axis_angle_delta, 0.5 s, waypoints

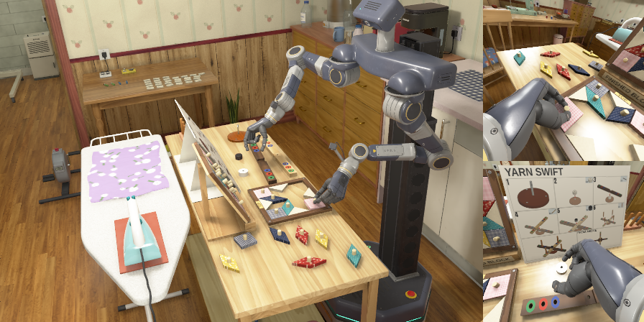R 491 -210 122, 28 50 -82, 87 -50 0, 31, tips 15 15 124, 15 78 125, 6 43 74, -10 40 66, -22 39 59. L 369 143 42, 66 -30 -69, -39 -92 3, 2, tips 15 -34 124, 16 -57 125, 6 -45 63, -10 -43 56, -22 -41 51. Base. Camera 1001 1509 1010, -22 -86 -47, -96 29 -7

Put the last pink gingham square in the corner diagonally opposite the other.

right position: 0.0 0.0 0.0; gripper: 3.1; thumb: 0.0 0.0 0.0; middle: 0.0 0.0 -0.1; ring: 0.0 0.0 -0.1; little: 0.0 0.0 -0.1
left position: 0.1 -0.1 -0.6; rotation: 0.73 0.68 -0.01 5.3; gripper: 0.0; thumb: 0.1 -1.3 -0.5; index: 0.2 1.3 -0.5; middle: 0.0 0.0 0.1; ring: 0.0 0.0 0.0; little: 0.1 0.1 0.1
base: 0.0 0.0 0.0
